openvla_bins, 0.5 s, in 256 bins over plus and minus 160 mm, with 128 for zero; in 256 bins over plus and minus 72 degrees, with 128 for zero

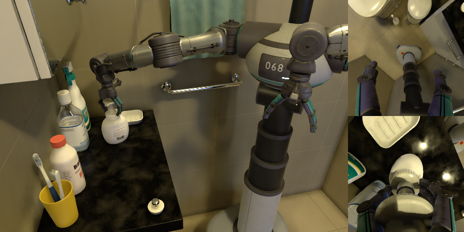R -215 -16 875, 4 85 52, 94 15 -32, 41, tips 0 -27 94, 8 25 96, -8 25 96. L 252 10 552, 3 85 52, -84 -26 48, 83, tips 0 50 96, 8 -49 97, -8 -49 97. Camera 555, -4 -85 -52

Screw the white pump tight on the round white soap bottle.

128 128 129 128 130 129 79 128 128 128 128 128 128 128 128 128 128 128 128 128 128 128 255 128 128 128 128 128 128 128 128 128
